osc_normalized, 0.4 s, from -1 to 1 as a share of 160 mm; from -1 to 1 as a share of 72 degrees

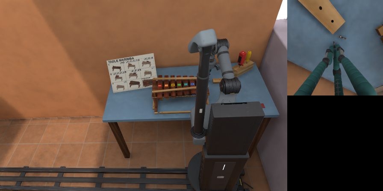R 652 3 14, 4 6 -100, -100 5 -3, 11. Base. Camera -740 295 1329, 67 15 -73, 6 -99 -15

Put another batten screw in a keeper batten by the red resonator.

[0.003, 0.031, 0.116, -0.010, -0.002, -0.006, 0.87, 0.000, 0.000, 0.000]
